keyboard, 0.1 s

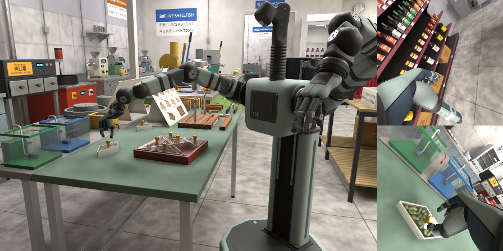R -355 333 1210, 0 100 -1, -90 1 44, 20, tips 13 17 104, 13 62 105, 5 37 62, -8 34 55. L 263 148 615, -1 100 0, 77 1 64, 81, tips 13 10 103, 18 -89 104, 3 -89 105, -11 -90 102. Base. Camera 411, 0 23 97, 100 0 0

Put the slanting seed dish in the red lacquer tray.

R> f7 x3
